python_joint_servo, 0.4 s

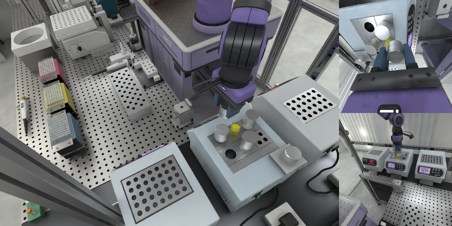R joints 12 35 -26 101 19 49 39, 758 -387 280, 0 0 -100, -100 -7 0, 37. Camera 1002 -642 719, -55 20 -81, 45 89 -8
arm.servo_j([0.210, 0.604, -0.453, 1.764, 0.335, 0.848, 0.688])
arm.gripper.move(0.037)

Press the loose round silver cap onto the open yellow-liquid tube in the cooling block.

arm.servo_j([0.153, 0.639, -0.464, 1.723, 0.357, 0.856, 0.811])
arm.gripper.move(0.028)
